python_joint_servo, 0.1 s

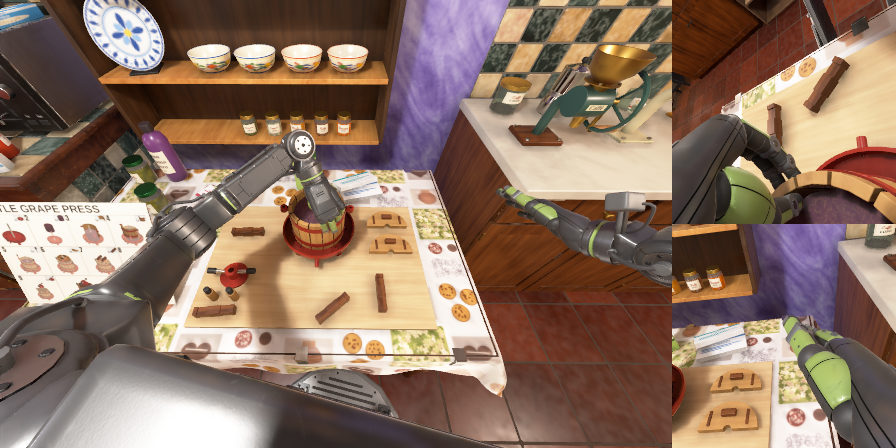R joints 67 83 -75 120 -99 30 -121, 460 -241 285, 7 67 -74, 99 -10 1, 28, tips 55 104 74, 26 141 100, 5 154 102, -18 145 97, -40 123 85. L joints 55 28 -49 77 88 -100 -105, 485 128 166, 21 -11 -97, 78 62 10, 6, tips 15 -35 124, 24 -57 125, 6 -56 124, -10 -43 56, -22 -42 51. Torso joints 445. Base. Camera 97 15 673, 61 14 -78, 22 -98 0
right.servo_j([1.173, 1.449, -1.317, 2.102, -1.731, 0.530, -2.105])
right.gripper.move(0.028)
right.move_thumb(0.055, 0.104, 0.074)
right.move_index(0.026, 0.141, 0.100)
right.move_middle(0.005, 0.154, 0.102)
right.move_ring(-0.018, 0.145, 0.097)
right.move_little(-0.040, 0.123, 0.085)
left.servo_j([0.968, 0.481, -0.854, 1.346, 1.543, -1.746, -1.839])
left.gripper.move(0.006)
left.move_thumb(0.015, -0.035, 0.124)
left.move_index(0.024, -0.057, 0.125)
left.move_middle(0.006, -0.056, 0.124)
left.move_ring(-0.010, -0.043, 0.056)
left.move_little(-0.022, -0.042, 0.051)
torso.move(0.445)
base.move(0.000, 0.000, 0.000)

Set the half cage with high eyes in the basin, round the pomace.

right.move_index(0.026, 0.144, 0.096)
right.move_ring(-0.018, 0.144, 0.098)
left.servo_j([0.967, 0.480, -0.855, 1.345, 1.541, -1.746, -1.839])
left.gripper.move(0.008)
left.move_thumb(0.015, -0.033, 0.124)
left.move_index(0.025, -0.059, 0.125)
left.move_middle(0.007, -0.058, 0.124)
left.move_ring(-0.011, -0.043, 0.056)
left.move_little(-0.021, -0.041, 0.052)
